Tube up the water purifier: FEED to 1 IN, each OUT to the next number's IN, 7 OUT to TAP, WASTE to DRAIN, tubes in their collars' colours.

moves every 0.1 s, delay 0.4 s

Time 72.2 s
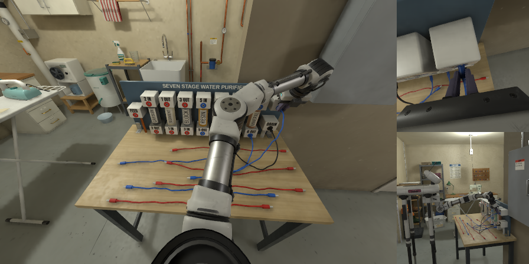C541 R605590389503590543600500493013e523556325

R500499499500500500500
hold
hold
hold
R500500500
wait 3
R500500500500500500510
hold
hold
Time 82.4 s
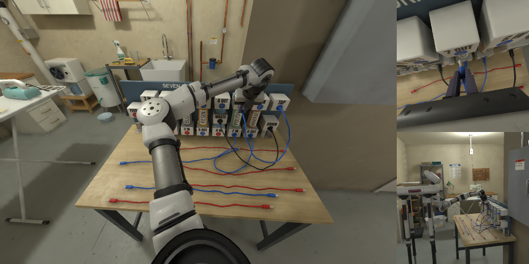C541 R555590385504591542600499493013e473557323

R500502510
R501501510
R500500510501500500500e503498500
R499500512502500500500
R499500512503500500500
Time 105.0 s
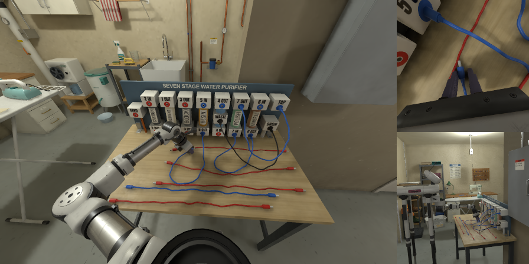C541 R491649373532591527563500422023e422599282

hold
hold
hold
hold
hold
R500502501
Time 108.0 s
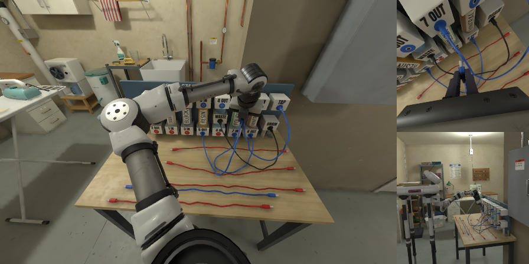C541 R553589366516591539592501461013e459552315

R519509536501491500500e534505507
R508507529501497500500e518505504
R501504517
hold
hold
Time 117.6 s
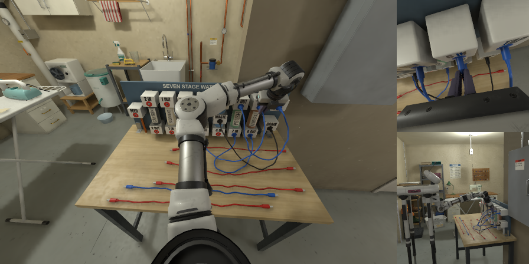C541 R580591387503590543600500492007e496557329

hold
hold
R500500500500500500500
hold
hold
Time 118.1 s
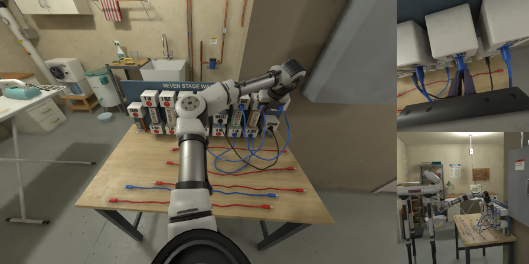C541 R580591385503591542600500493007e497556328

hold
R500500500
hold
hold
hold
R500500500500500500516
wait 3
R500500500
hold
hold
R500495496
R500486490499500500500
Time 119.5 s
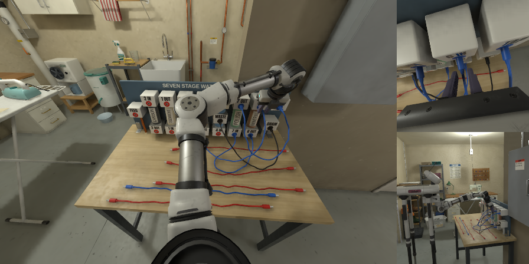C541 R580591386503590542600500493024e496556328

R496475483499495500500
R489467478500489500500
R478469477500484500500e489477490
R464478480500482501500e479481490
R454491486499481501500e471489491
R450502491499481500500e467496492
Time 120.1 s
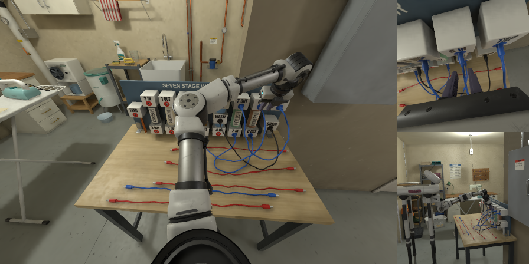C541 R579584381501591542600500497024e496553327

R451510494500480500500e466500492
R451515496500480500500e468503493
R453519498499481500500e470504493
R453522499499481500500
R455524500500481501500
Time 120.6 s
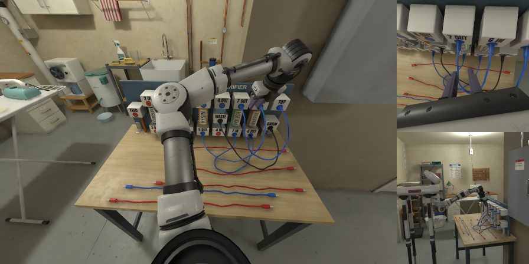C541 R559577373488591540596500529024e485546322

R456526500500480501500
R457527501500480500500e476510493
R457527502500481500500e477509492
R457527502500481500500e478510492
R458528502499481500500e479513493
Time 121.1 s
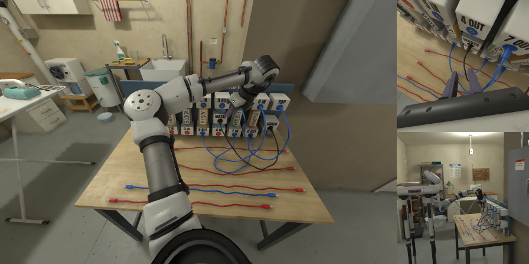C541 R535588372475591534581500559024e469549318

R459529502499481501500e481514494
R460529502500481501500e482515494
R460530503500481500500e485503491
R460530503500481500500e487498490
R460529502500481500500e487502491
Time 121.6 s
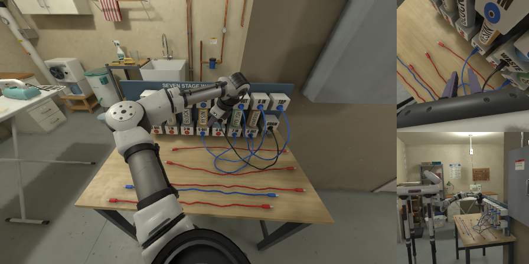C541 R515600373466591524558500581024e457554315

R461530502500481500500e487512494
R462531502500481500500e487516495
R462532502500481500500e488518496
R463532502501481501500e490517497
R464533502501481501500
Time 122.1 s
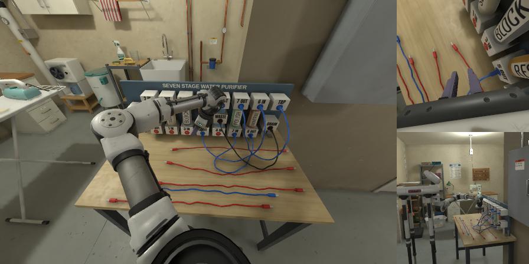C541 R493617374459591510525501597024e449558311

R470530502500484500500
R478524501500489500500
R488515500500494500500
hold
hold
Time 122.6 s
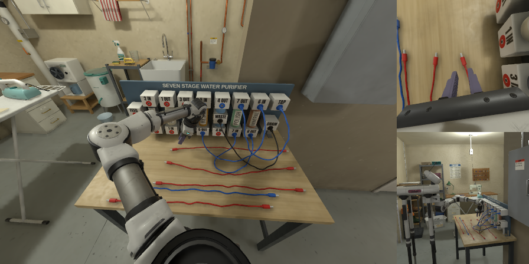C541 R474634375457590496491500600024e443566309

hold
R497506500
R494513501501501500500
R494520501e497506498
R497521501
R499518500
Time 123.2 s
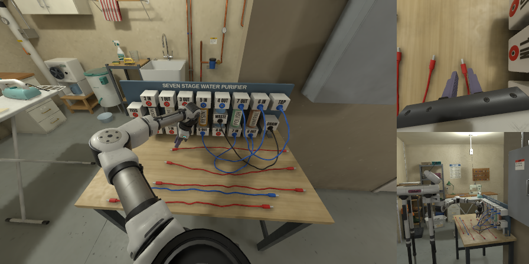C541 R470639376458590492483501599024e442571308

R500514500
hold
hold
hold
R500502500500500500477
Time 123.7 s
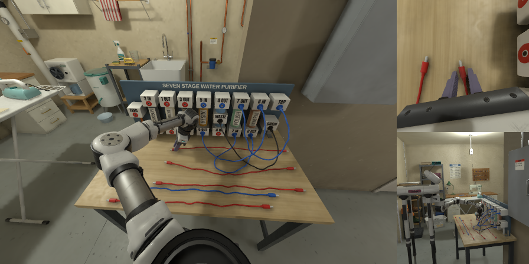C541 R468648376458591493484500599024e441575308

hold
hold
hold
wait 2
R498496500500501499500
R496486499500503499500
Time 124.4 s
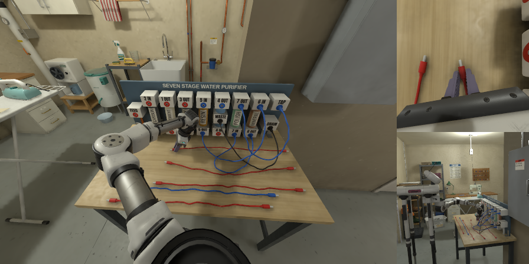C541 R468649376458590493484500599014e441576309

R488472497501506500500
R477462494501511501500e483474478
R466458492500515500500e478471469
R461459491499517500500e477472464
R460461490499517500500e478476462
R459463490500516500500e480479462
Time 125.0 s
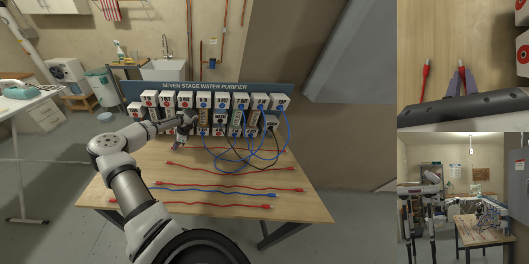C541 R466644375458591496489500599013e439573306

R458464489500516500500e481482460
R458465489500516500500e483486460
R458466489500517500500e486487461
R457466489500517501500e488489461
R456466489500517501500e490490462
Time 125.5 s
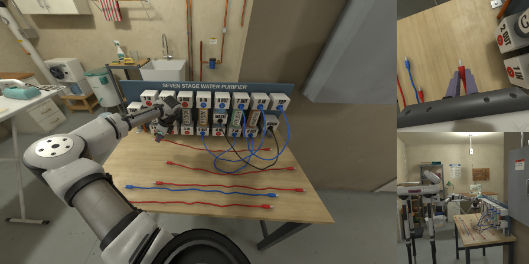C541 R447623371459591507517500599013e428560288

R456467489500516500500
R456468489500516500500
R456469488500517500500
R456469488500517501500e495499474
R455469488500517501500e497498478
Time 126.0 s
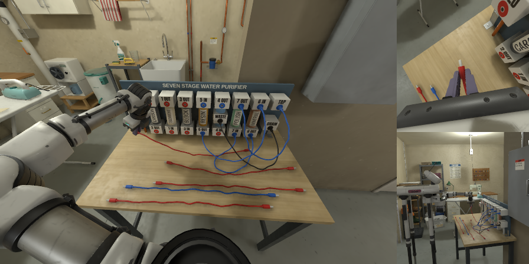C541 R425606365462590519545500589013e420553268

R456470488500516500500e498500483
R455471488500516500500e498503488
R454474488500517500500e498503492
R453478487500517501500e498504496
R466495493500517501500e497510499
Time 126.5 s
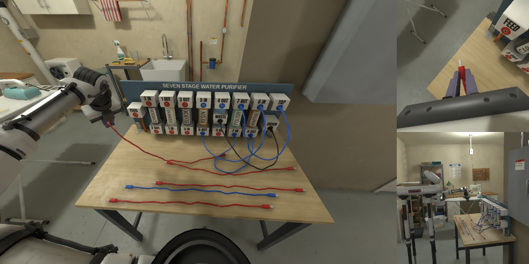C541 R403590360469590529569500572013e417553254

R489521504500517501500e494520501
R512538518500517501500e493524506
R526538529500516500500e496521512
R534531535500516500500
R536527538500517500500
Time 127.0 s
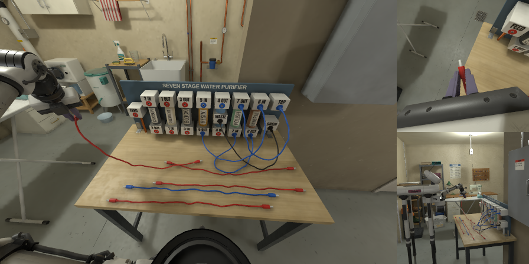C541 R380578354479590537587500549013e416555250

R536525539500517500500
R534524540500517500500e505514532
R532523542500516500500e508512536
R529521544500515500500e511512540
R523518541500512500500e513510538
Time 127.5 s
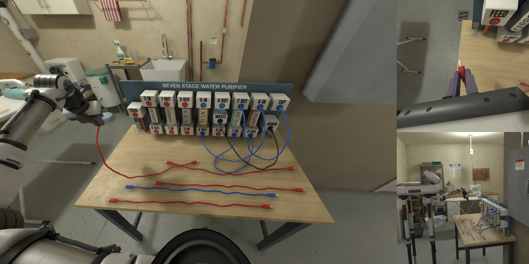C541 R390594366489590541597500525013e414566258

R515512533e513505530
R507506520
R502502509
hold
hold
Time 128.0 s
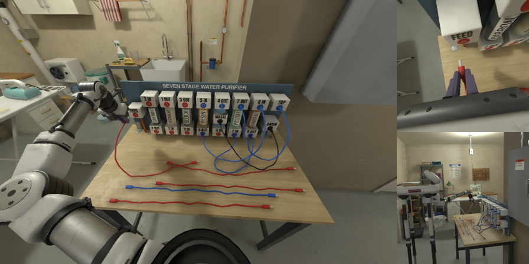C541 R408607389502591542600500495013e419573277

hold
hold
hold
R500500499
hold
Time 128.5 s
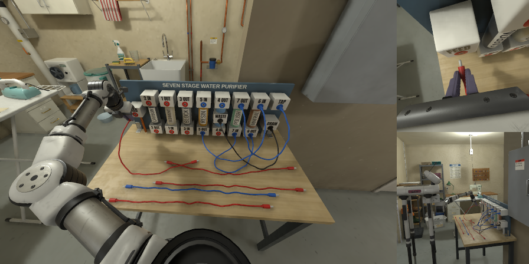C541 R410608394503590543600500494013e421572282

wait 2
R503499504
R506498509500501500500
R506499511
R503502510
R500502509
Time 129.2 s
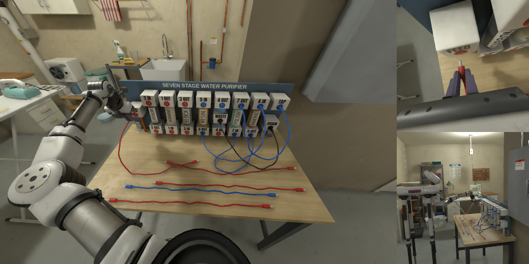C541 R410608394503590543600500494013e421572282

R500501509
R502500510501500500500
R503500512503499500500
R504501512
R504501510503500500500
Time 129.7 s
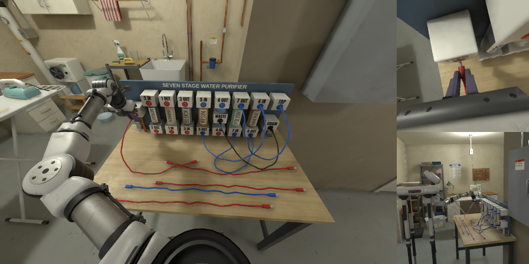C541 R411608399503591542600500493013e424573286

R504501511
R504501512504501500500
R505501513
R506501513
R507501512504500499500
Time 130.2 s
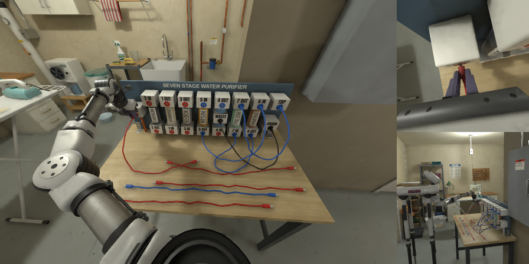C541 R412608401503590542600500494013e425573289

R507501513
R508502514505501499500
hold
R505501508503501500500
R502500502500501500500e500497498
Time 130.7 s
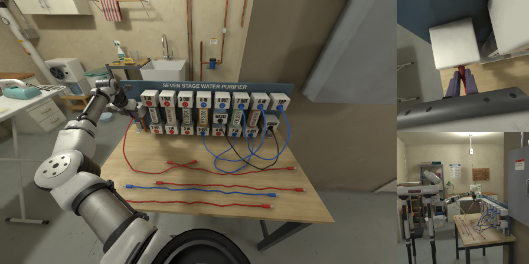C541 R412608402502590543600501494013e426573290

R501499499e498496498
R501499498500501499500
hold
hold
R500499500500500500500 B500500500
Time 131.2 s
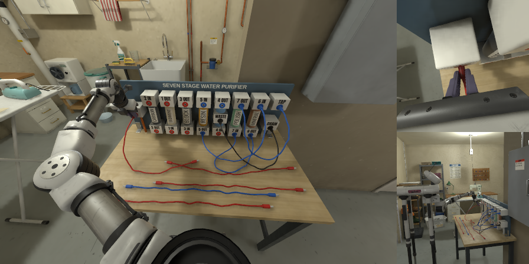C541 R412608402502590543600501494013e425573289

hold
hold
hold
R501500500500500500510
hold
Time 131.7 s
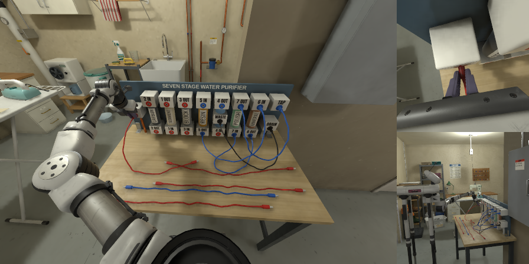C541 R411609401502590543600501494013e425573289

hold
hold
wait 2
R499499499
R500493494
R502484486500501499500
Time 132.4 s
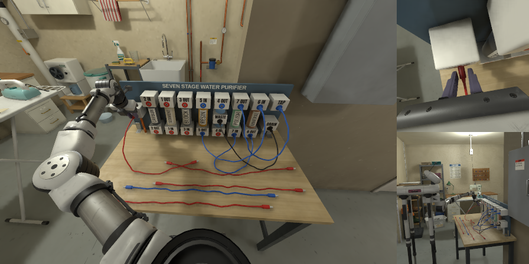C541 R411609401502590543600501494023e425573289

R512478476500505499500
R523477468500511500500
R534484465500515500500e485495467
R541494465499517500500e487501468
R545503468499518500500e490505475
R547509470500518500500e491511478
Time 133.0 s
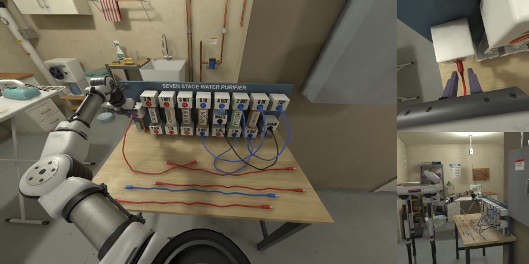C541 R412605398503590543600500493023e422572284

R547512472500518499500e493511482
R548516473499518499500
R548521475499518500500
R547522477500518500500e497517494
R546524478500518500500e498517496
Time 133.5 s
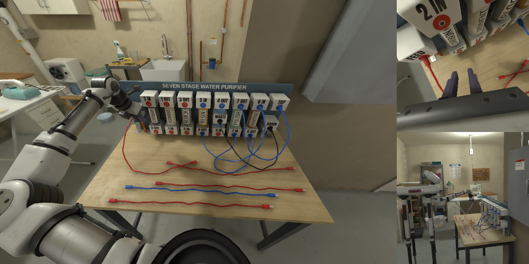C541 R433601379515590540593501464023e416572269

R546525479499518500500e499516499
R546527480499518500500
R546528481500518499500e501516503
R545529482500517499500
R543530482500517500500
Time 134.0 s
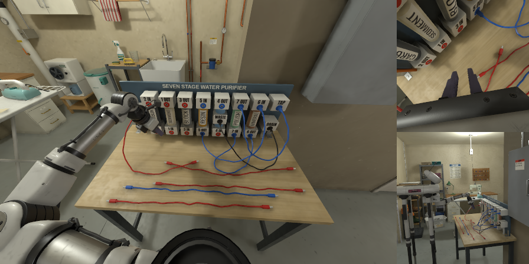C541 R457611366526590534578501437023e414581264

R542532484500518500500
R538536486499518500500e505519512
R529533490499514500500
R518526495500509500500
R508515499
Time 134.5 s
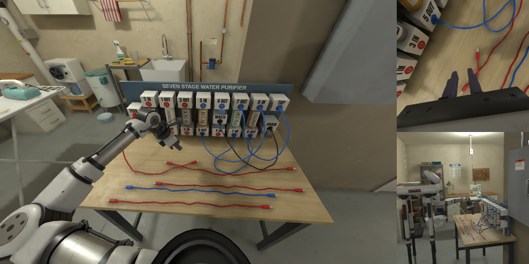C541 R480625356535590524555501416023e415589266

hold
R500501500
hold
hold
R503504500
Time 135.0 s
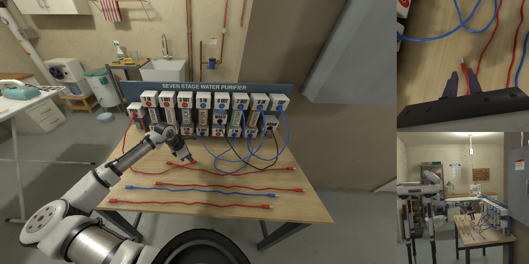C541 R493640352540590516536500407023e417597270

R507510500500499500500
R507517500
R504521500499499501500
R501519500
R500515500500499500500e501504499
R500508500
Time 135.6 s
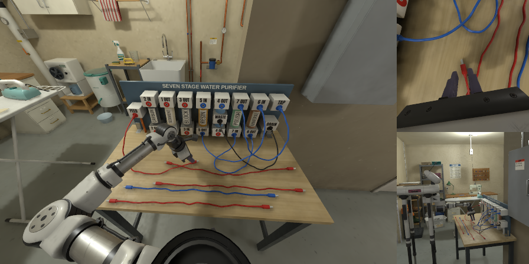C541 R494641352540590516536500407023e417599271

hold
hold
R500501500500500500477
hold
hold
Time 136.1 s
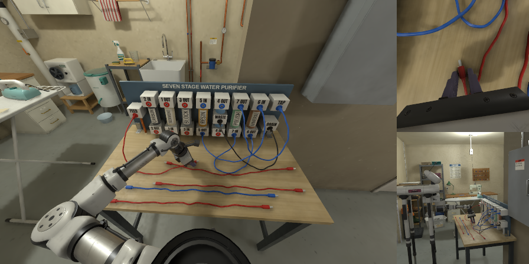C541 R495650352539591516538500408023e418602271

hold
hold
hold
R499498500
R497488500500498500500
R494477500500494500500
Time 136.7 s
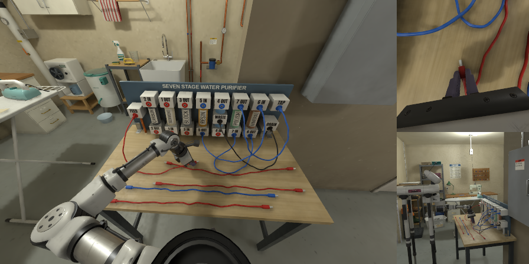C541 R495650352539591516538500408013e418602271

R491468500500488500500
R487465501500483500500e495479493
R483465503500481500500e495477492
R479468507500481500500e494479490
R475473512500481500500
R472479518500481500500
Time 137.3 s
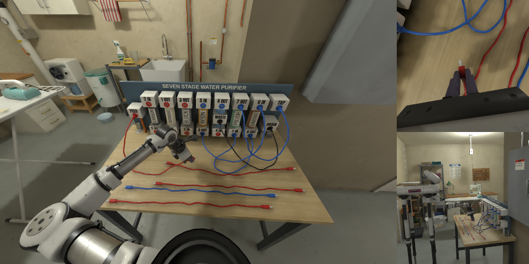C541 R492640352537591521549500413013e417599269

R470485522500481500500
R469492524500481500500
R469497526500480500500e501491505
R470503527500480500500e502492506
R472510527500481501500
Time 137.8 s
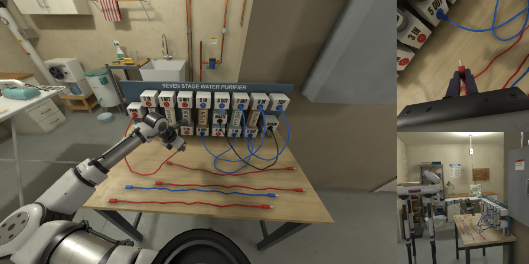C541 R480626358528591532575500434013e414588265

R475516526500481500500
R479522526500481500500
R482522528501481501500
R487522530501482501500
R491519531500485500500e510502525
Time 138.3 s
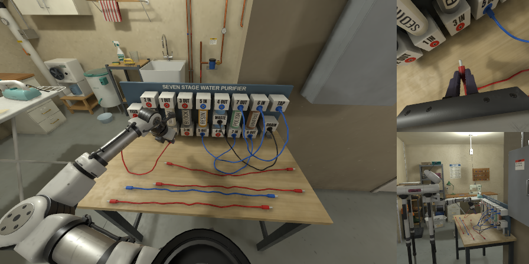C541 R466627370517591538592500460013e415586268

R495514529500491500500
R498508522
R500503511
hold
hold
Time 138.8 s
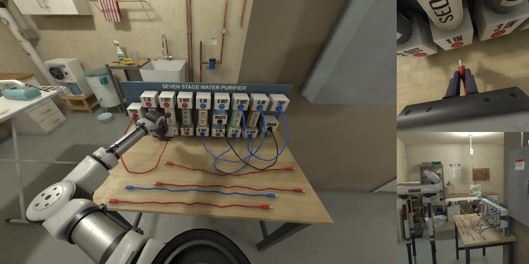C541 R458637386503591542600500492013e419589278

R504499504
R507498508
R506499510
R502501509
R500501509
R501500509
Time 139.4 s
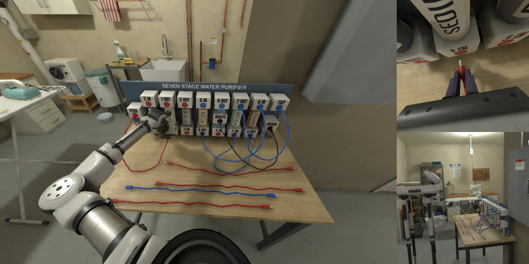C541 R458639391503591542600500493013e422589283

R502500510501500500500
R502501510502500500500
R502501510
R502501509503501500500
R503501510
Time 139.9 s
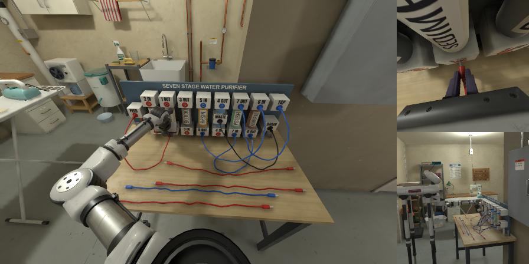C541 R459638396503591542600500494013e424589288

R503501510
R503501511503501499500
R503501512504501499500
R504502513
R504501512
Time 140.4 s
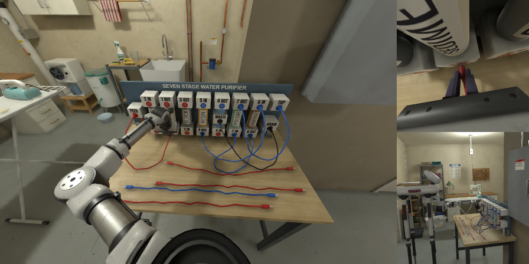C541 R460639397502590543600501494013e425590289

R504501512504501500500
hold
R503501507502501499500e501498502
R502500501500501499500
R501500499499501500500
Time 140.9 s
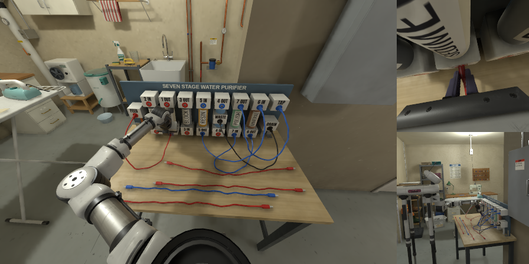C541 R460639399502590543600500494013e425590290

R501499498
hold
R502499498499500499500
hold
hold
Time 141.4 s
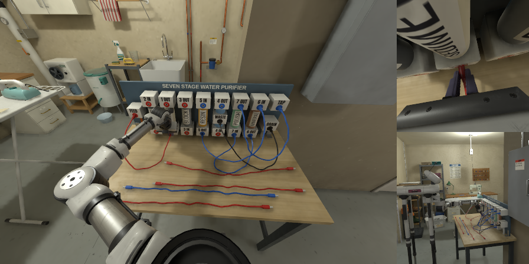C541 R459639398502590543600501494013e425589289

R500499500500500500500
hold
hold
hold
R500499499500500500510
hold
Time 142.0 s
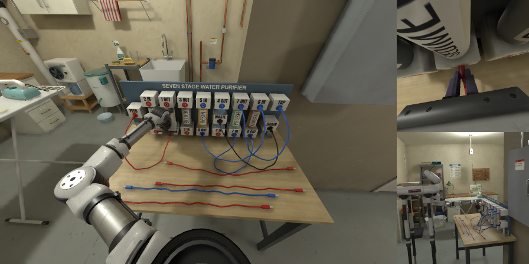C541 R460639398502590543600500494013e425589289

hold
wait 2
R500494495499500500500
R500484488
R499475483500495500500
R499473483500489500500
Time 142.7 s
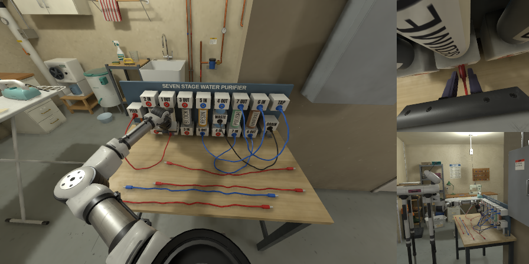C541 R459639398502590543600500494023e425589289

R499475483500484500500e496481493
R501479482500482500500e497480494
R502483479500481500500
R503487477499481499500
R504489476499481499500
